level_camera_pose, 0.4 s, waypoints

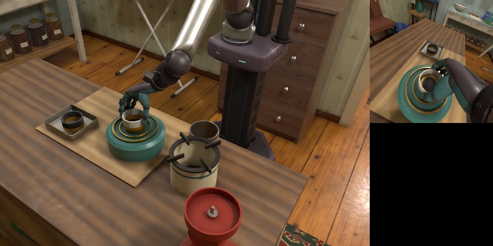R -157 647 834, -19 93 -31, -86 0 52, 69, tips 16 6 125, 21 89 125, 4 91 125, -13 86 122, -28 87 109. Camera 771, 1 63 78, 100 -2 0
R461662458481593469414500552069t500500500i500500500m500500500r500500500l500500500

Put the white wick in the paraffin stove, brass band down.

R461667458481593469414500552055t499504500i500499500m500499500l500499500
